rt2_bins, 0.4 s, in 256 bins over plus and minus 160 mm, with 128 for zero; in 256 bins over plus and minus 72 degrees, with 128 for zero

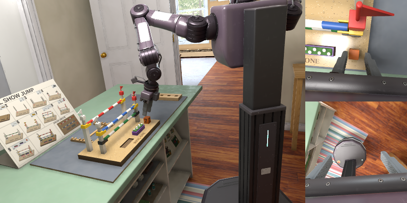R 419 -135 1100, 0 0 -100, 0 -100 0, 110. L 58 496 909, 16 25 -96, 84 -54 0, 38. Base. Camera -1096 587 1379, 93 -10 -34, -15 -98 -11

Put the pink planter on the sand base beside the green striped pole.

0 128 128 128 128 128 128 0 200 115 142 122 132 140 46 128 128 128
